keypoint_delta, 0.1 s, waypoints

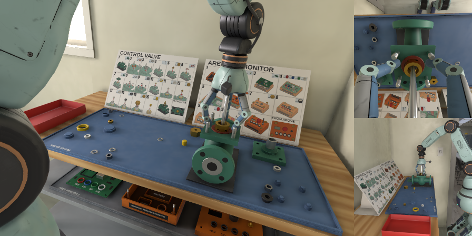R 143 224 497, -1 100 0, -64 0 77, 62, tips 0 -39 147, 34 19 147, -34 20 147. Base. Camera 1238, 3 41 91, 100 -6 0

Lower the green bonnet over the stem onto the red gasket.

R500449501494500506507501491t500505500i495498500m505497500 B500500500
